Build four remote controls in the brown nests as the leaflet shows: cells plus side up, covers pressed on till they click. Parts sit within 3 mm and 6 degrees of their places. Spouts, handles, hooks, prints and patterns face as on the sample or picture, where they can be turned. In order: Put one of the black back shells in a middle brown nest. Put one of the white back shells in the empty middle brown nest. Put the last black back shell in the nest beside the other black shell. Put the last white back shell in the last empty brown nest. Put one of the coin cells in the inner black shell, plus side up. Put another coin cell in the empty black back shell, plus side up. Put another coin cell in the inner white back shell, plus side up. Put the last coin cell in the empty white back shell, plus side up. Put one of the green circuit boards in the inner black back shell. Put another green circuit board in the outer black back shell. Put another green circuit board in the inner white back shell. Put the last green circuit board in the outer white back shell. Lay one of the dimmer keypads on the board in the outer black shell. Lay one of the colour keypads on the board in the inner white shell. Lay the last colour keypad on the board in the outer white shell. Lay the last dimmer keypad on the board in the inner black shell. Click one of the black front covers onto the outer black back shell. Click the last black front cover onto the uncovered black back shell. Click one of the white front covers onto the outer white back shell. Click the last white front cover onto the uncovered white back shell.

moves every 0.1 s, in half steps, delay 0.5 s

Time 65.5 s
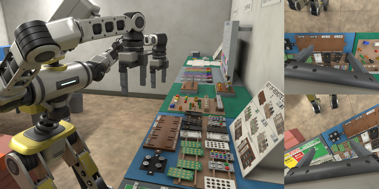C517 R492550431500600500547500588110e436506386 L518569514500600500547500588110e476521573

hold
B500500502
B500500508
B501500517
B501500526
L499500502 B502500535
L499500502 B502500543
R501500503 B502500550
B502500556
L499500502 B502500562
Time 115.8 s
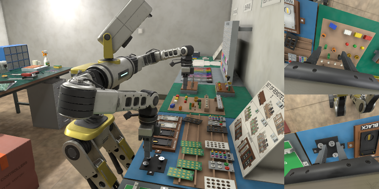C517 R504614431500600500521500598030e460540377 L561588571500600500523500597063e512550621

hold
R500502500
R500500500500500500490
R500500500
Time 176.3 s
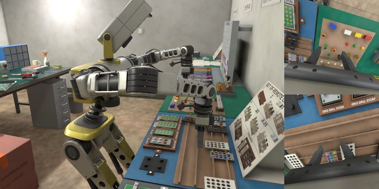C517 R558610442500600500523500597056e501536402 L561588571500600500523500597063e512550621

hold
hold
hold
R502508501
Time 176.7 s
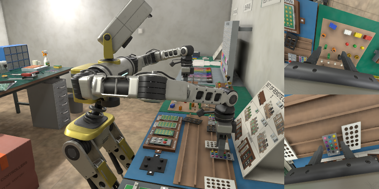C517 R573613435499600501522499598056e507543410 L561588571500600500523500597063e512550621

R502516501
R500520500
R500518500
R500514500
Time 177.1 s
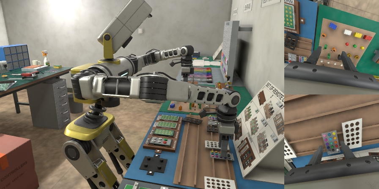C517 R574614435500600500522500598056e508544411 L561588571500600500523500597063e512550621

R500508500
R500504500
hold
R500500500500500500490
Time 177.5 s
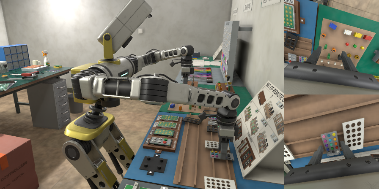C517 R575617435500600500522500598056e509545411 L561588571500600500523500597063e512550621

hold
hold
hold
R500494500
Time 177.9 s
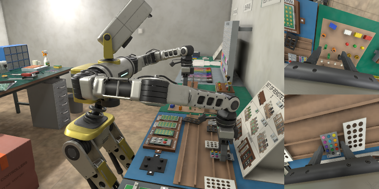C517 R575618435500600500522500598056e509546411 L561588571500600500523500597063e512550621

R500486500
R500478500
R497472503
R490470513
R480474530
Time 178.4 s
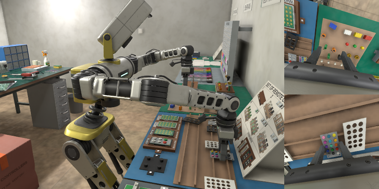C517 R575618435500600500522500598048e509546411 L561588571500600500523500597063e512550621

R468478547
R457480562500502500500
R450482572e495468502
R447484577
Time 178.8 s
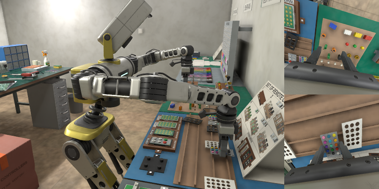C517 R574613435500600500522500598048e508544411 L561588571500600500523500597063e512550621

R445486578
R445490578
R445496578
R444500580
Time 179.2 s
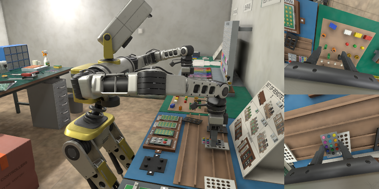C517 R567609446500600500523500597048e507539409 L561588571500600500523500597063e512550621

R444504580500502500500
R443508582e517488541
R442514584e520490548
R440518583e520494553
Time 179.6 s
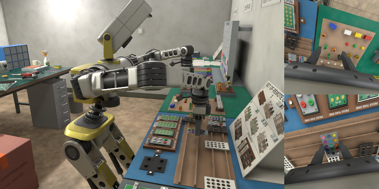C517 R555606463500600500523500597048e507534412 L561588571500600500523500597063e513550621

R442520579
R446522576
R459522562502502501500
R472522542
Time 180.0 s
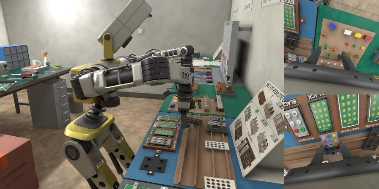C517 R543607480501600499524500597048e510531419 L561588571500600500523500597063e513550621

R484516521
R494512508
R499506502
hold
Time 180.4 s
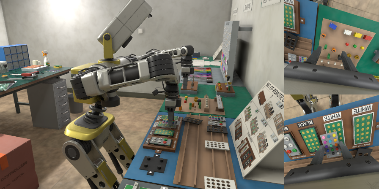C517 R531612497500600499524501597048e514531431 L561588571500600500523500597063e512550621

hold
hold
R501504498
R501506498
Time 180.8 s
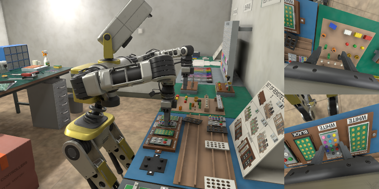C517 R528615501500600500525500597048e516533436 L561588571500600500523500597063e512550621

R500506500
R500504500500500500508
hold
R500500500 L501500498500500500493
R500496500 L506502492
R500490500 L515504481
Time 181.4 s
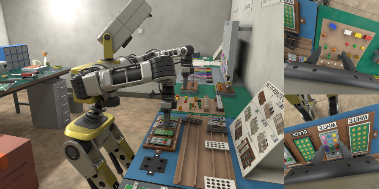C517 R528616501500600500525500597048e516533436 L561588571500600500523500597063e512550621

R499484497e498494499 L535508452e551496470
R501482494e494486493 L555514426e579494452
R503480479 L568520408
R506480463500498500500 L572526403
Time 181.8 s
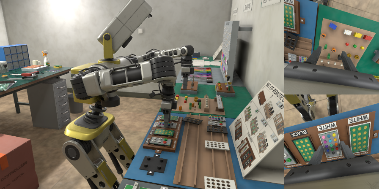C517 R528616501500600500525500597056e516533436 L561588570500600500523500597058e513550621

R507480446 L570532404
R508478433 L566536412
R511478424 L560542422
R510480419 L554546430
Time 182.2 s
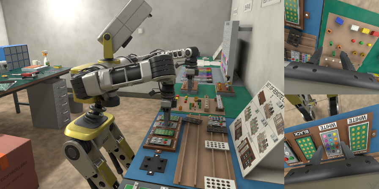C517 R528613501500600500525500597056e515532435 L568590561500600500523500597056e523549615

R510482415 L546550437
R511484413500498500500 L540552446
R513486409e453494435 L532552458
R513488405e449494437 L525546470
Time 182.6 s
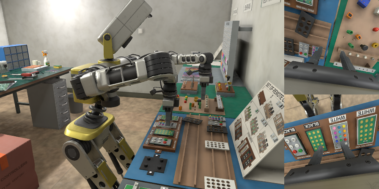C517 R529609490500600500524500597056e511529425 L583596541500600500523500597056e540551598

R512490400 L515530482
R512492396 L506514492
R514494392 L502506496
R515496390498498499500
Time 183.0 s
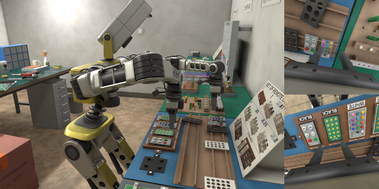C517 R532605472500600500523499597056e503528409 L593607527500600500523500597056e548555583

R514500386
R514500381e449510466
R516502378
R516502378
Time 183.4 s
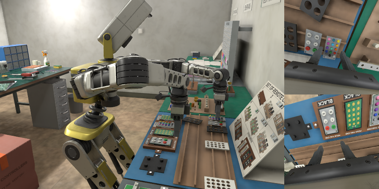C517 R534603451500600501523499597056e491528396 L597613523500600500523500597056e550558578

R514504388
R513504405499498502500
R508502438
R504500467
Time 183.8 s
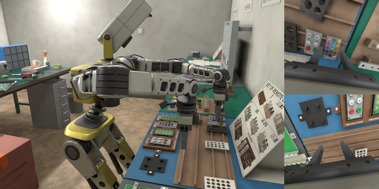C517 R537602426500600500522500598056e479532386 L597614523500600500523500597056e550558578

R503500488
hold
hold
hold
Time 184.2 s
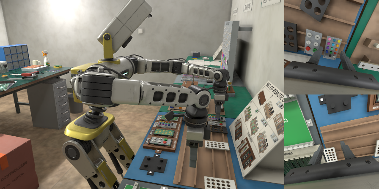C517 R540603402500600501522500598056e472535382 L597614523500600500523500597056e550558578

hold
hold
L500508500
L500516500
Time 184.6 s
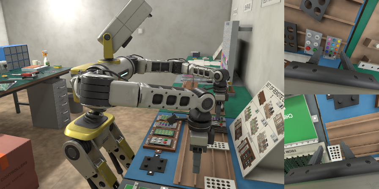C517 R541603398500600500521500598056e472536381 L597614523500600500523500597056e550558578

L500520500
L500518500
L500514500
L500510500
hold
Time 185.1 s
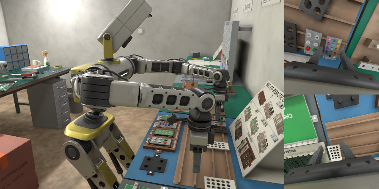C517 R541603398500600500521500598056e472536381 L597615523500600500523500597056e550558578

hold
L500500500500500500490
hold
hold
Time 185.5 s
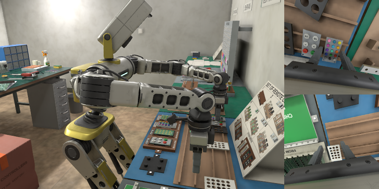C517 R541603398500600500521500598056e472536381 L597618523500600500523500597056e550560577

hold
L500498500
L500490500
L500480500
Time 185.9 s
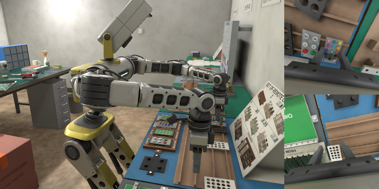C517 R541603398500600500521500598056e472536381 L597618523500600500523500597048e550560577

L498472499
L491470500e499482508
L473472501e497480516
L452476500
L428480498
L413480498500502500500
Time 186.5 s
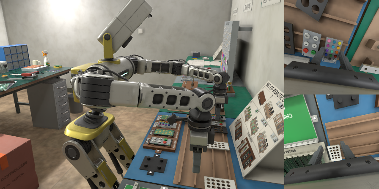C517 R541603398500600500521500598056e472536381 L597616523500600500523500597048e550559578

L403486500
L399492500
L397496499
L395502499
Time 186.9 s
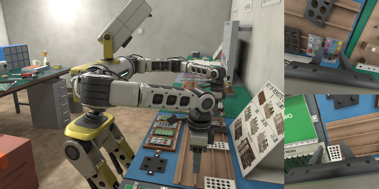C517 R541603398500600500521500598056e472536381 L591611523500600500523500597048e549556581

L393510498e488500521
L393516498
L399522500501502503500
L408526500
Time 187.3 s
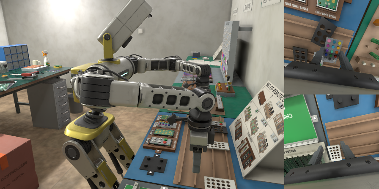C517 R541603398500600500521500598056e472536381 L571607522501600500524500597048e545556590

L433524498
L460520497
L481514498
L494510499
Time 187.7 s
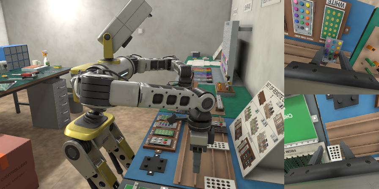C517 R541603398500600500521500598056e472536381 L549609522501600500524500597048e542556594

hold
hold
hold
L501504503
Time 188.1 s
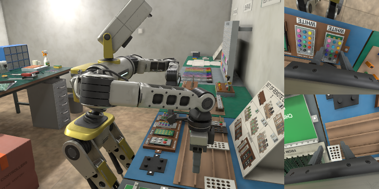C517 R541603398500600500521500598056e472536381 L534614522500600500525500597048e542559594

L499506502
L500506500
L500504500500500500508
L500502500
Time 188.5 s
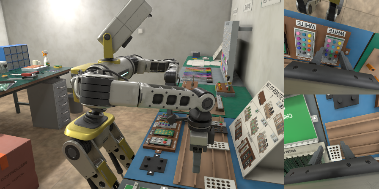C517 R541603398500600500521500598056e472536381 L533615522500600500525500597048e542560593

hold
hold
L500498500
L500494500
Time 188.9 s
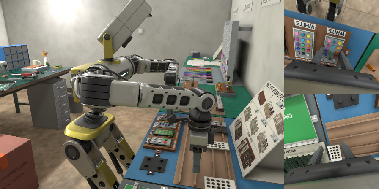C517 R541603398500600500521500598056e472536381 L533616522500600500525500597048e542561594

L500490500
L503484499
L510482498
L527482493
L548482487
L570482481500502500500
